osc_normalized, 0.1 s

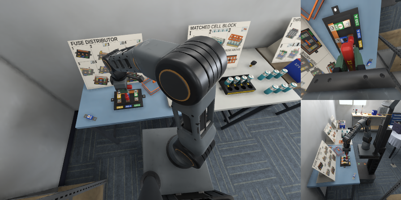R 374 280 148, -1 0 -100, -100 0 1, 20. Base. Head -4 60. Camera 7 162 649, 50 -3 -87, -7 -100 0

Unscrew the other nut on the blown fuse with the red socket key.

[0.000, 0.000, -0.008, 0.000, 0.000, -0.009, 0.97, 0.000, 0.000, 0.000, 0.000, 0.000]
